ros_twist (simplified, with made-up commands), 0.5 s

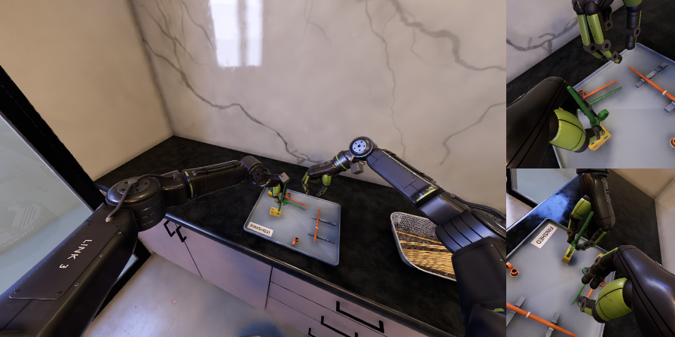R 532 -282 138, -15 8 -99, 49 87 0, 18, tips 15 30 124, 23 63 125, 6 64 125, -10 40 66, -22 39 60. L 538 -162 98, -22 -18 -96, -73 68 4, 2, tips 16 -34 124, 16 -57 124, 7 -45 63, -10 -42 56, -22 -42 51. Base. Camera 109 -11 606, 78 -8 -62, -10 -100 0

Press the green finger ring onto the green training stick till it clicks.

right_twist: {linear: {x: 0.000, y: 0.000, z: 0.000}, angular: {x: 0.00, y: 0.00, z: 0.00}}
right_gripper: {position: 0.018}
right_thumb: {thumb_x: 0.000, thumb_y: 0.000, thumb_z: 0.000}
right_index: {index_x: 0.000, index_y: 0.000, index_z: 0.000}
right_middle: {middle_x: 0.000, middle_y: 0.000, middle_z: 0.000}
right_ring: {ring_x: 0.000, ring_y: 0.000, ring_z: 0.000}
right_little: {little_x: 0.000, little_y: 0.000, little_z: 0.000}
left_twist: {linear: {x: -0.001, y: 0.005, z: -0.012}, angular: {x: 0.01, y: 0.01, z: -0.02}}
left_gripper: {position: 0.000}
left_thumb: {thumb_x: 0.006, thumb_y: -0.042, thumb_z: -0.025}
left_index: {index_x: 0.007, index_y: 0.037, index_z: -0.021}
left_middle: {middle_x: 0.000, middle_y: 0.000, middle_z: 0.002}
left_ring: {ring_x: 0.001, ring_y: -0.003, ring_z: 0.001}
left_little: {little_x: -0.001, little_y: 0.000, little_z: 0.002}
cmd_vel: {linear: {x: 0.000, y: 0.000}, angular: {z: 0.000}}
